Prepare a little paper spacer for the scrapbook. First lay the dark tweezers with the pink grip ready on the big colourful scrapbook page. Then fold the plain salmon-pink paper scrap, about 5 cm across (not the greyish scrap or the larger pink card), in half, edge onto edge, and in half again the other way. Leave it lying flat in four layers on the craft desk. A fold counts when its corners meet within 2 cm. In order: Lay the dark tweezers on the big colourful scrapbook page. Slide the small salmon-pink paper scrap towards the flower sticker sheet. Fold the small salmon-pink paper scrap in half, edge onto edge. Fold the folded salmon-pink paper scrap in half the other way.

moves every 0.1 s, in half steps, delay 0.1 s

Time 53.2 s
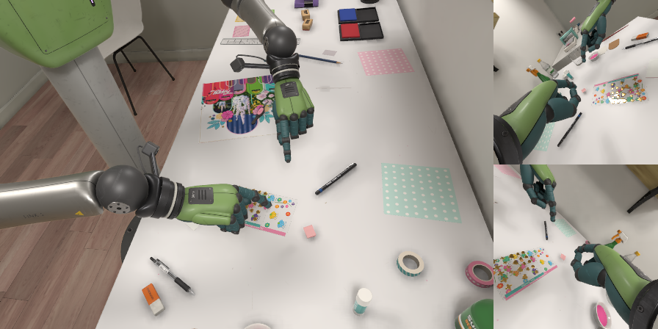C548 R475628330527596503596473512000t533578594i529610622m505540564r490538559l478537555e357585318 L505626380503597474488526596000t533422594i529390622m506460564r490462559l478462555e478585494

R476484498 L493484521
L498496507
hold
hold
hold
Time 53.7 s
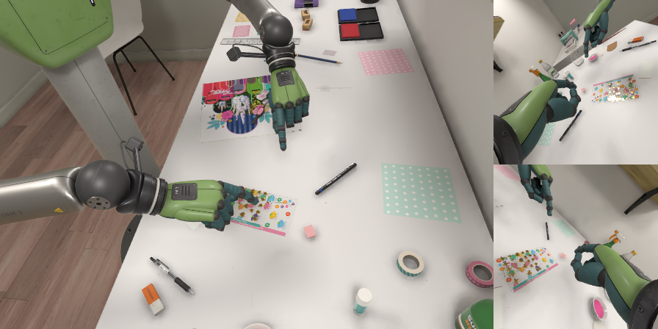C548 R471625330526596503596473512000t533578594i529610622m505540564r490538559l478537555e351583316 L504624384503597474488526596000t533422594i529390622m506460564r490462559l478462555e477583500

hold
hold
hold
hold
hold
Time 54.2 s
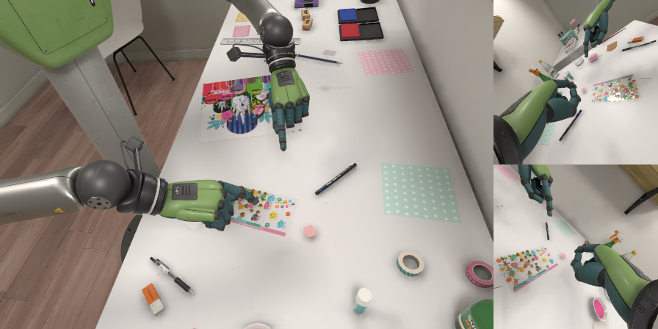C548 R471625330526596503596474512000t533578594i529610622m505540564r490538559l478537555e351583316 L504624384503597474488526596000t533422594i529390622m506460564r490462559l478462555e477583500

hold
hold
hold
hold
hold
